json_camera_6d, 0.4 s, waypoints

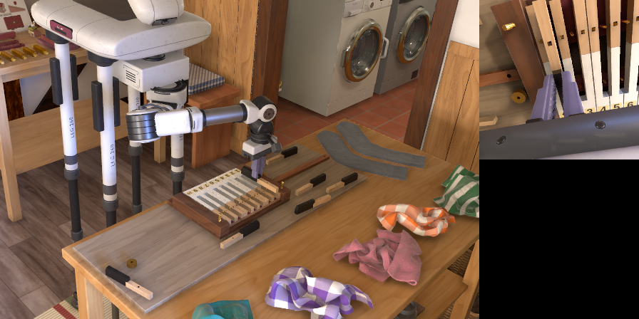R 56 42 1835, -7 86 50, -70 32 -64, 10. Base. Camera 1043, 7 -86 -50
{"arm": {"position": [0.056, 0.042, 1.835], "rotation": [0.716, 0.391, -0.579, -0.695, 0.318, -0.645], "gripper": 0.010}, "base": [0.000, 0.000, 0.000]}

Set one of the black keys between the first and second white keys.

{"arm": {"position": [0.055, 0.046, 1.838], "rotation": [0.717, 0.391, -0.578, -0.694, 0.318, -0.646], "gripper": 0.007}, "base": [0.000, 0.000, 0.000]}
